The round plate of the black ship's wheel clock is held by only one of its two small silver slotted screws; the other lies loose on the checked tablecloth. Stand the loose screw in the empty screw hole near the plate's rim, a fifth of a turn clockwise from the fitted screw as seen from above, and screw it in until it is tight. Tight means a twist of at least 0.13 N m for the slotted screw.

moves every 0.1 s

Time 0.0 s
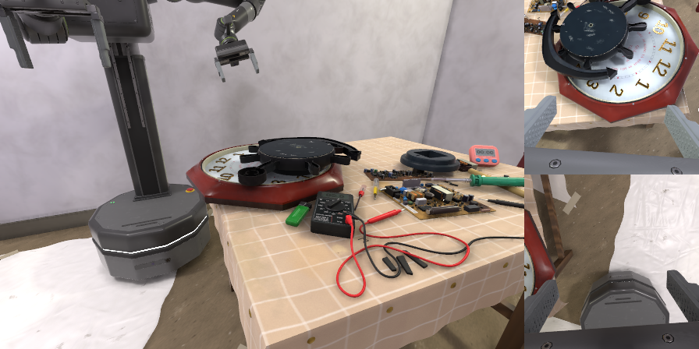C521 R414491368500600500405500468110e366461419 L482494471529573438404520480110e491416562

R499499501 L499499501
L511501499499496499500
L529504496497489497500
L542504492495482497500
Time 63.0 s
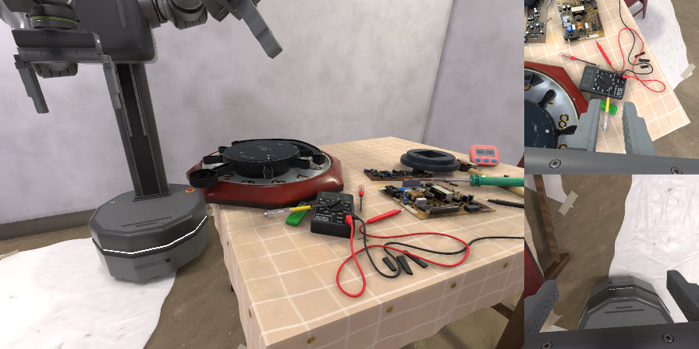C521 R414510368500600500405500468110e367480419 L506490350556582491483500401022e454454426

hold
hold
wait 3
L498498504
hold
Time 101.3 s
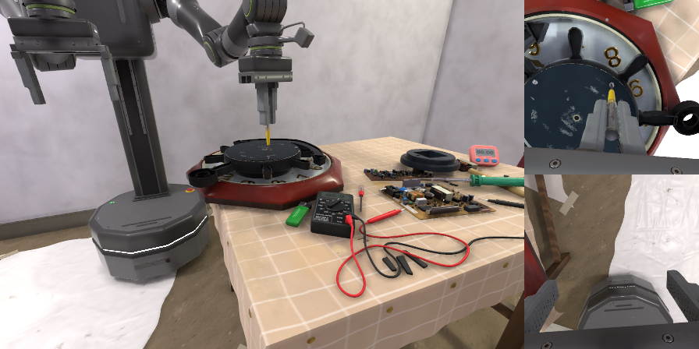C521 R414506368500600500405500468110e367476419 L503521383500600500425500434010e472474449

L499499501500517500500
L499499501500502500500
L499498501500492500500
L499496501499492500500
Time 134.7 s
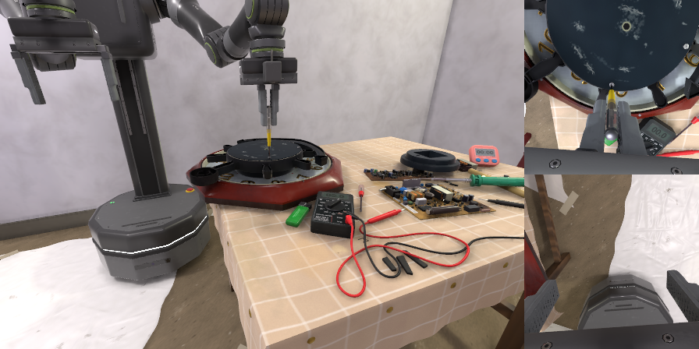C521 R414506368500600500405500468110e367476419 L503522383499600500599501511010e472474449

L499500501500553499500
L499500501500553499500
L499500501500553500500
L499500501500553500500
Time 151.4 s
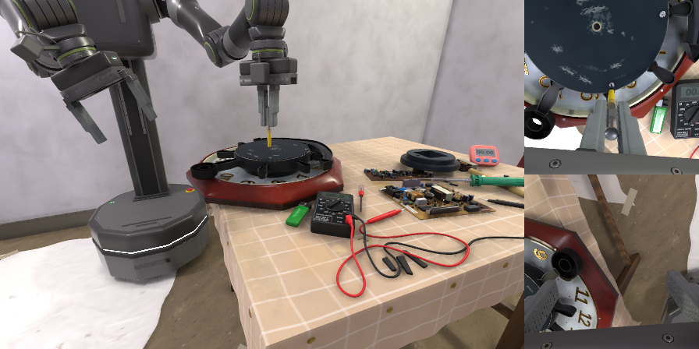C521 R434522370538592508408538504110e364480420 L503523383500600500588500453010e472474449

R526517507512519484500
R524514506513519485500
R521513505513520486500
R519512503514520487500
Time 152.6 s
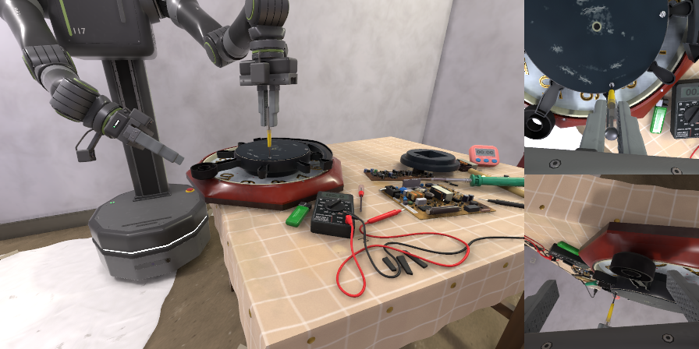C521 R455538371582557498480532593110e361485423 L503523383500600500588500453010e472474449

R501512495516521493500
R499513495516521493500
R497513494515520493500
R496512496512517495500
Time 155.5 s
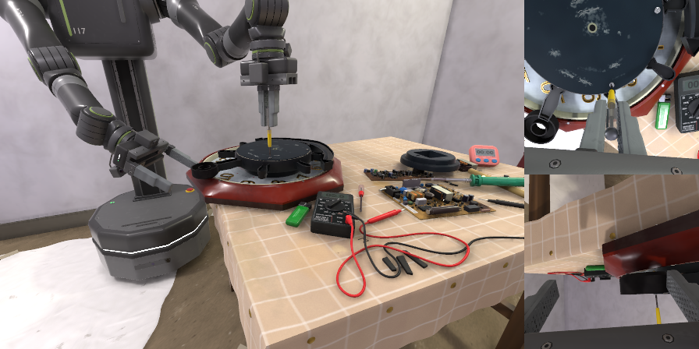C521 R457547372585550483519500598110e363486425 L504523383500600500583500444011e472474449

hold
hold
hold
hold
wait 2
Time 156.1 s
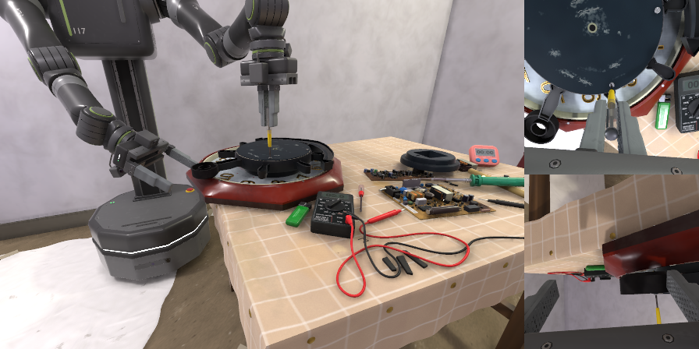C521 R457547371585550483519500598110e363486425 L504523383500600500583500444011e472474449

hold
hold
hold
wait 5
R499498502
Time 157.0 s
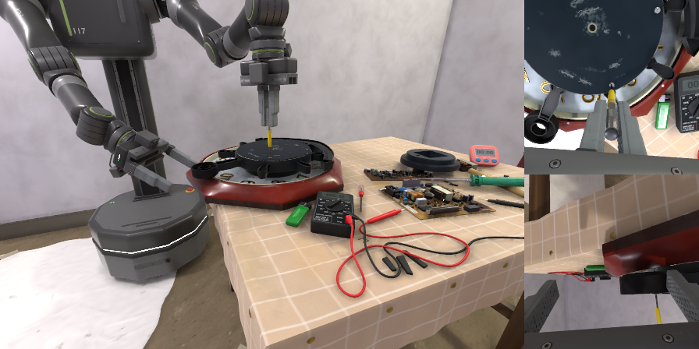C521 R457547371585550483519500598110e363486425 L504523383500600500583500444011e472474449

hold
hold
hold
hold
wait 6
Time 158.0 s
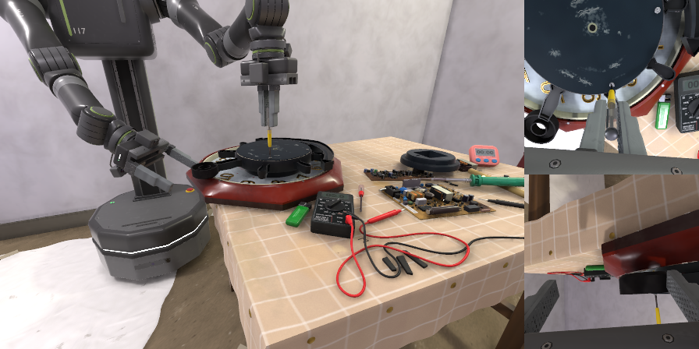C521 R457547372585550483519500598110e363486426 L504523383500600500583500444011e472474449

hold
hold
hold
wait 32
L499502501501496500500
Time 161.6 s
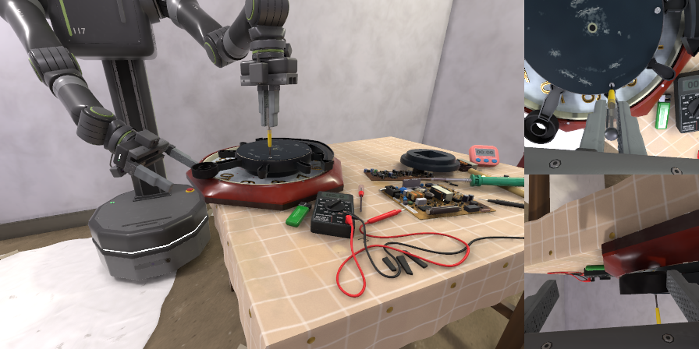C521 R457547372585550483519500598110e363486426 L504523383500600500584500445011e472474449

L499500501501492500500
R498497501500499501500 L498500501500491500500
R497496501499497501500 L498499502500491500500
R495495501498495502500 L498498502500492500500
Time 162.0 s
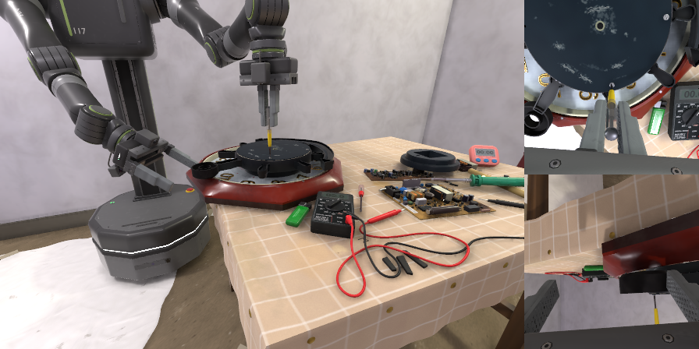C521 R457546371585551486516501599110e363486425 L504522383500600500590500457011e472474449

R494493500498493502500 L498498501500493500500
R493489497497493502500 L499497501500495500500
R492485494494493502500 L499496501500496500500
R490480491491491502500 L499494501
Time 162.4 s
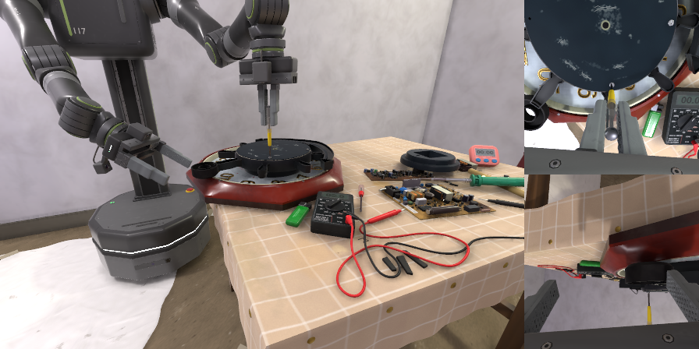C521 R455542368585553491505509599110e361485423 L504522383500600501593500463011e472474449

R487477488489489502500 L499494501499498500500
R484476486488489503500 L499493501
R482476486487489504500 L499494501
R481477486487490505500 L499495501
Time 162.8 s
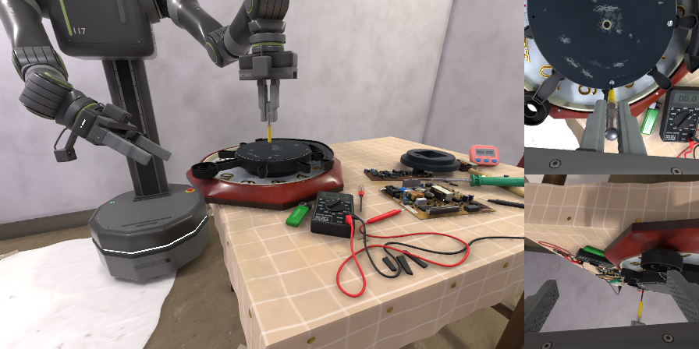C521 R449532361583555495487528595110e357486420 L504520383500600500593500465011e473474450

R481479488489491506500 L499495501
R483484491491493505500
R488488494494495503500 L499497501
R493494497497498502500
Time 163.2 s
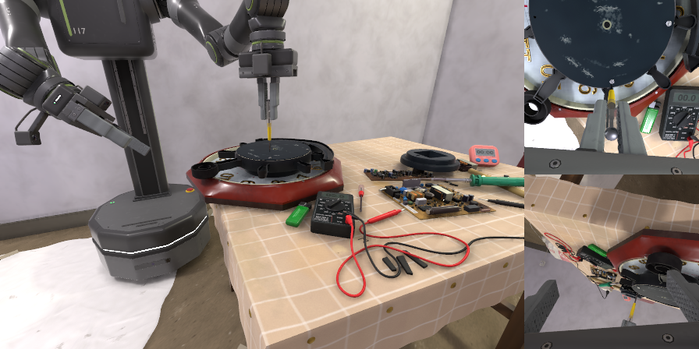C521 R443526357580560496477538590110e354487418 L504519383500600500593500465011e473474450

R497497499
hold
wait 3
R498498503
R498497503
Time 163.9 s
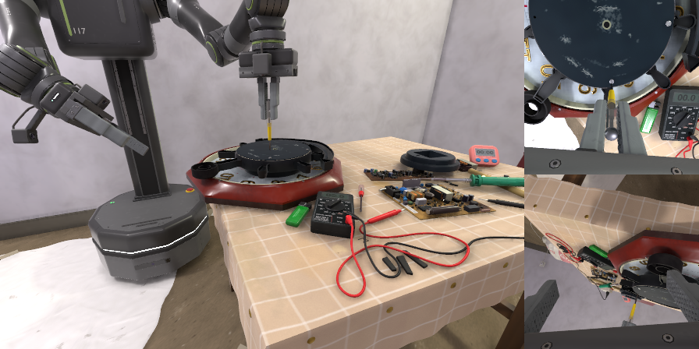C521 R443526357580560495477538590110e354487418 L504519383500600500593500465011e473474450

hold
hold
hold
L505496502497500499500
L514493503492500498500
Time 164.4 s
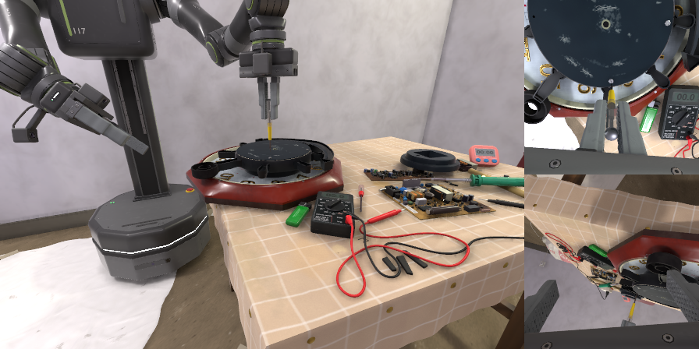C521 R443526357580560495477538590110e354487418 L505518383500600498593499464011e473474450

L524494503487499497500
L531497502484498496500
L534500502483498496500
R498499501 L535501502483498496500
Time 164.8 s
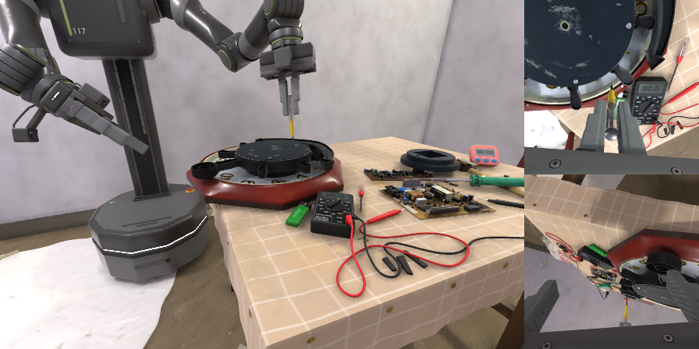C521 R443525357580560495477538590110e354487418 L518517385507597477594486468011e481477462

L535502501482498496500
L535503501482498496500
L535504502482497496500
L534504502483497497500
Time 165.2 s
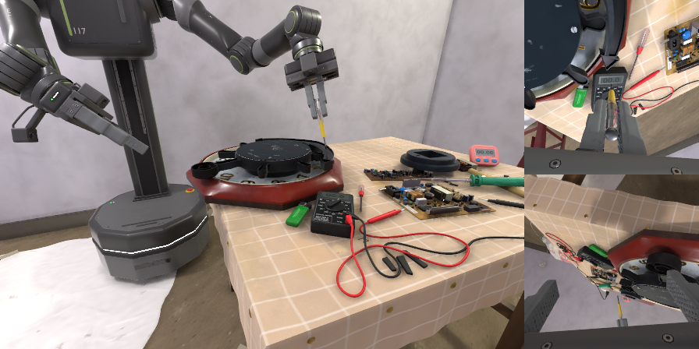C521 R442525357580560495477538590110e354487418 L534519385514587453593472477011e487479474

L528503502486498497500
L521502502490499497500
L512501502493499498500
L506500501
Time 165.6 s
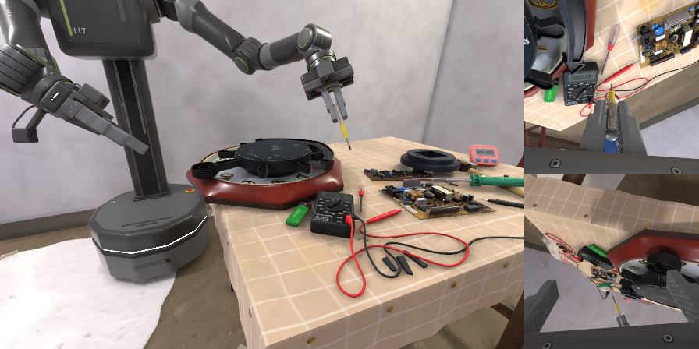C521 R442526357580560495477538590110e354487418 L544521386519577440592465484011e489479479

L502499501499500500500
L500498500499500500500
hold
hold
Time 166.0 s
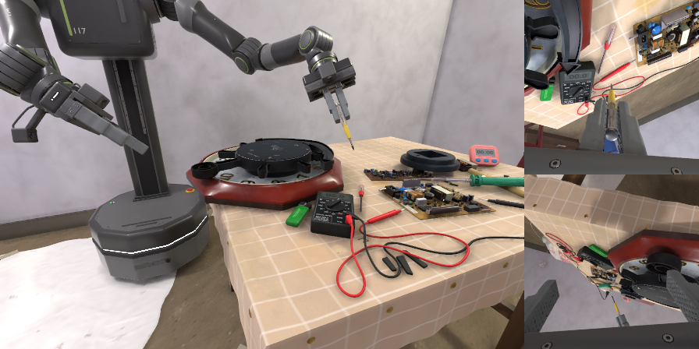C521 R442526357580560495477538590110e354487418 L545521386519576438592465485011e489478479

L498498501
R499500501
R499501501
R499502501e501500497 Le500502496
R499504501e501503497
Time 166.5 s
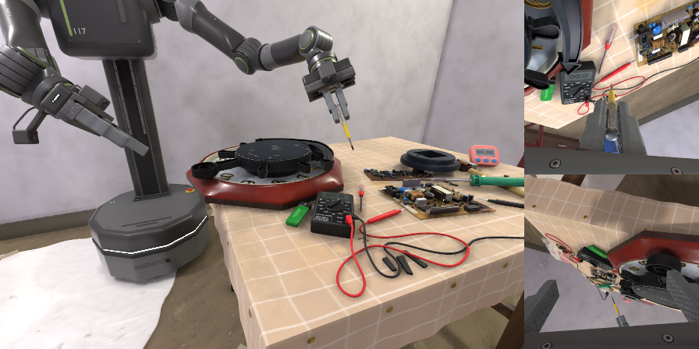C521 R443526357580560495477538590110e354487418 L545521386519577439592465485011e489479479

R499506501e501505497 Le501505497
R499506501e501506497 Le501505497
R498508501e501507497 Le502506497
R498510501e501508497 Le502507497
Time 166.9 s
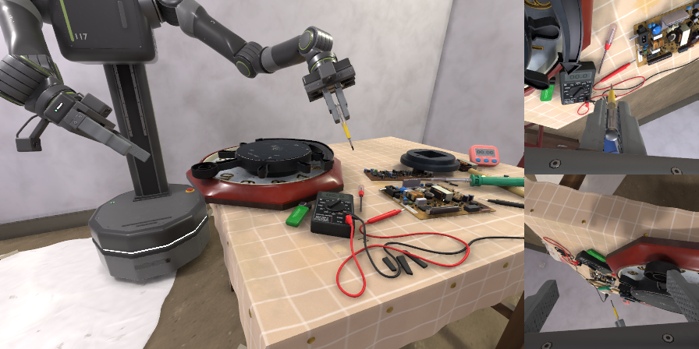C521 R443530357580560495477538590110e354491418 L545521386519577439592465485011e490482480

R499512501e501510497 Le502508497
R499512501e501511497 Le503509497
R499513502e501512497 L499497501e503509497
R499515502e501514497 Le503510497
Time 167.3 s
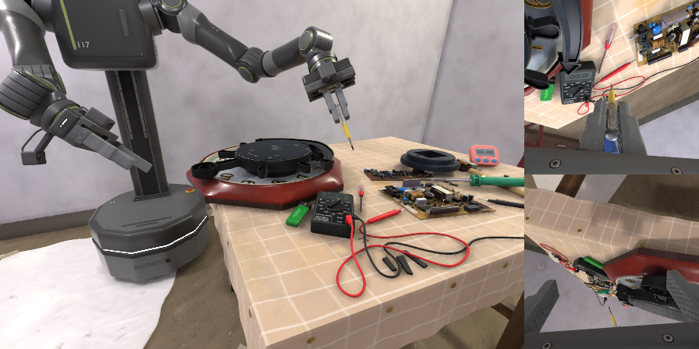C521 R442536357580560495477538590110e354497418 L545521386519577439592465485011e492486480

R499516501e501515497 Le503511497
R499517501e501516497 Le503512497
R498517501e501517497 Le503512496
R498518501e501517497 Le503512496
